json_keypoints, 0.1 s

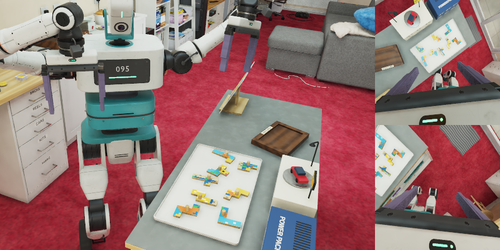R 409 -162 347, 0 0 -100, 0 -100 0, 128. L 314 368 411, 18 -15 -97, 45 -87 22, 128. Base. Camera 1351 -137 825, -82 28 -50, 28 96 7
{"right": {"points": [409.5, -161.8, 466.5, 409.4, -87.6, 346.6, 409.4, -235.6, 346.4]}, "left": {"points": [292.5, 386.1, 527.4, 347.3, 303.6, 427.1, 281.1, 431.9, 394.5]}, "base": [0.0, 0.0, 0.000]}

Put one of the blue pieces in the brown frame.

{"right": {"points": [409.5, -161.7, 466.5, 409.5, -87.7, 346.5, 409.4, -235.7, 346.5]}, "left": {"points": [287.2, 424.7, 499.8, 347.3, 338.2, 406.1, 272.5, 458.7, 363.7]}}
